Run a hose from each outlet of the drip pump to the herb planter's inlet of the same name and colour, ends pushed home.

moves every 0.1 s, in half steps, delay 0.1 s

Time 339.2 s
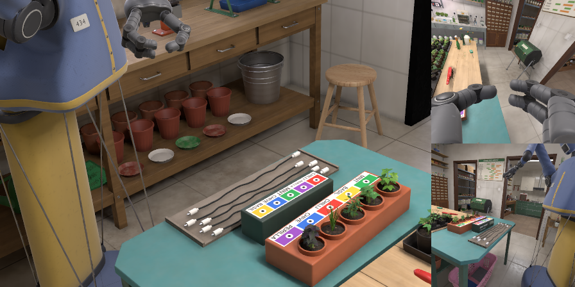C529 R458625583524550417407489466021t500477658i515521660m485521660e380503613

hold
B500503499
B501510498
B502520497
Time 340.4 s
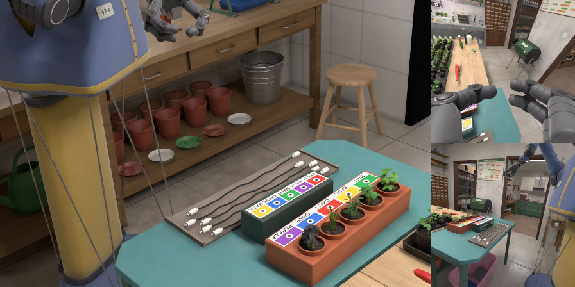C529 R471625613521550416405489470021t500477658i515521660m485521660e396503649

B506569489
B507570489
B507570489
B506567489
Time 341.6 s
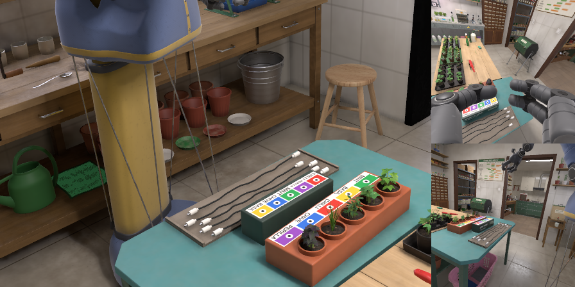C529 R500625669513549414403489478021t500477658i515521660m485521660e426503707

B500508499
hold
hold
hold
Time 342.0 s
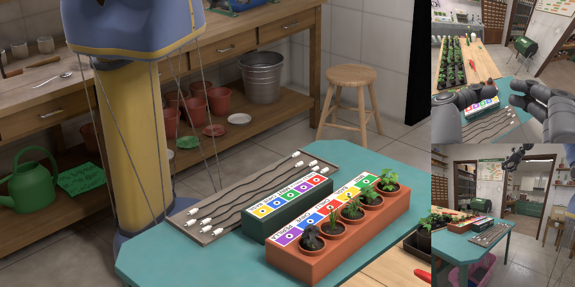C529 R500625669513550414403489479021t500477658i515521660m485521660e426503709

hold
R503496508
hold
R499500503501500497500
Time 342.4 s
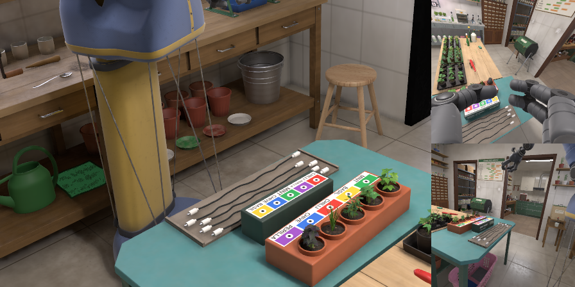C529 R501625670513549414403489479021t500477658i515521660m485521660e427503709

R501504504503502497500
R504508505504502494500
R506512506504504492500e506514475
R508516506506504492500e503520467
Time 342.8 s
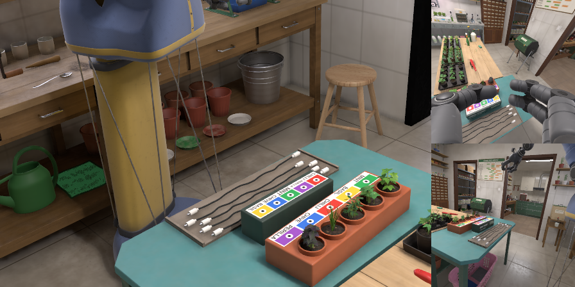C529 R501627670514551415402492480021t500477658i515521660m485521660e428505707

R511520507509506488500e502522463
R509524507510508486500e501526460
R511528507512508485500e502530457
R513530508513508483500e500532453
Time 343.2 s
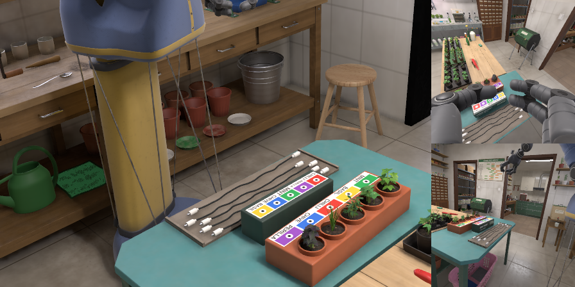C529 R504633671514556419401504485021t500477658i515521660m485521660e429509700

R514534510514510480500e501536449
R514538510516514479500e502542446
R515542512518516479500e501546442
R515544512520516478500e498548439
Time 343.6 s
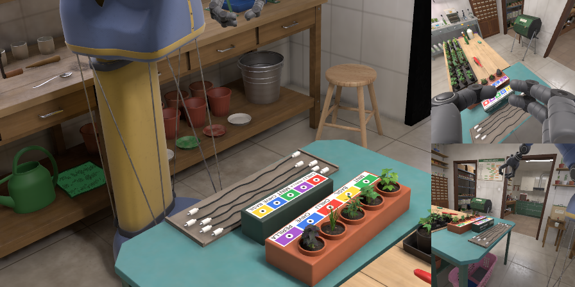C529 R507641672515562423402518495021t500477658i515521660m485521660e430517691

R514546510519518476500e497552437
R514546510520520474500e494558436
R515548512523522475500e492562435
R515550512523526475500e493566432
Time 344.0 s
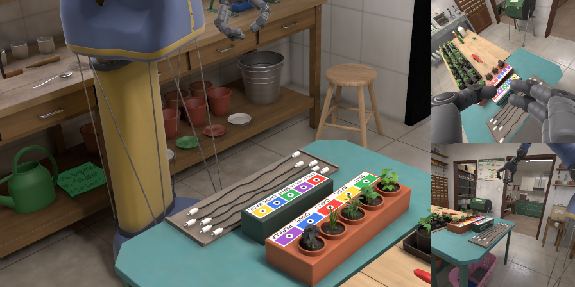C529 R511652674517570431407535513021t500477658i515521660m485521660e431527679

R512552511525528474500e489570434
R510552509524530472500e481572435
R508552510524532472500e479576435
R508554510527534474500e478580438
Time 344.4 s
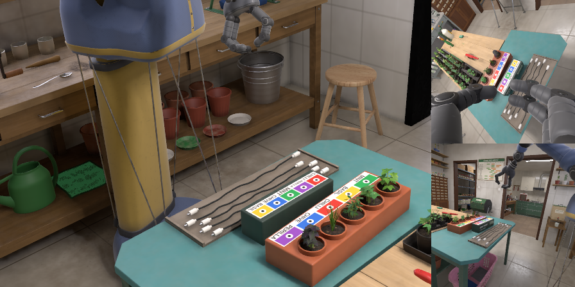C529 R513664675518579441421547540021t500477658i515521660m485521660e430541666

R506552506527538474500e474582439
R504552505527540474500e470586440
R501554504526542476500e467586442
R498552501526544476500e464588447
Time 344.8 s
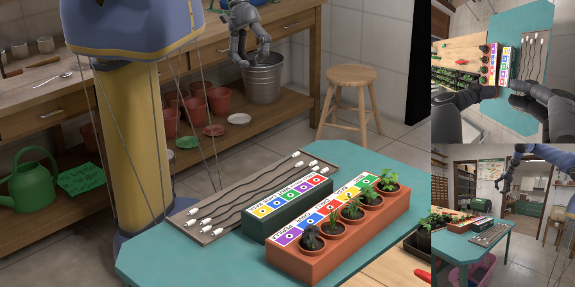C529 R515677676518586452447549569021t500477658i515521660m485521660e426558655

R496552499526546476500e459588451
R493552498526548478500e454588455
R490552497527548480500e452588460
R489550493525550481500e449588463
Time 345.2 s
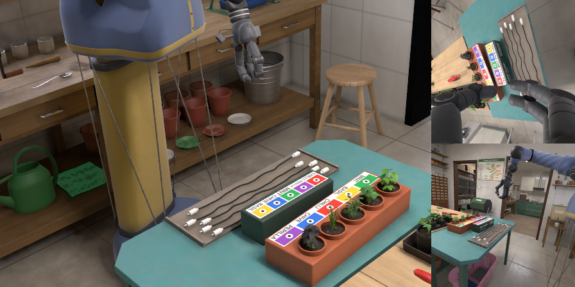C529 R513690675517592465489537592021t500477658i515521660m485521660e419575646

R486550490523552481500e448588467
R481550488522554484500e445586471
R478548485522554484500e439578477
R475546483522554484500e435574483
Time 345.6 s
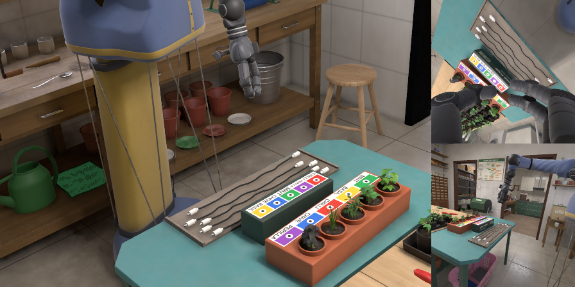C529 R511700673517595473526522594021t500477658i515521660m485521660e409592640

R470546481521554486500e431570486
R469544479519554489500e435568489
R467544478518554490500e436566493
R464542477516554490500e437560497
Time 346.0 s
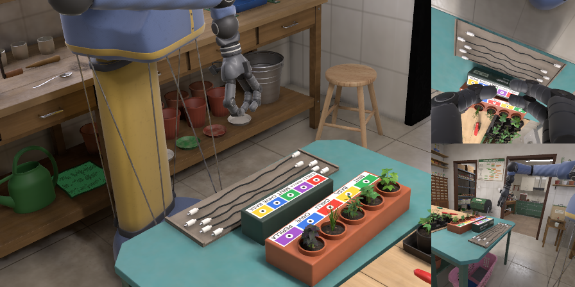C529 R503713667516597481568503574021t500477658i515521660m485521660e396605638

R462540475514554493500e434554498
R459538474514552493500e433550502
R456536473513550493500e436546506
R455534474511550494500e437540507
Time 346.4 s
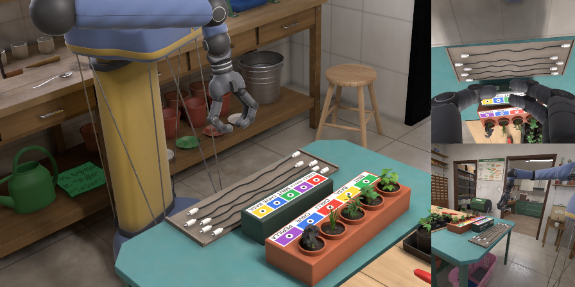C529 R496721662515598485589493545021t500477658i515521660m485521660e383616638

R455532474511548494500e436538510
R455530474509546497500e440530511
R453526476509544497500e445526511
R454526478508542497500e447524512
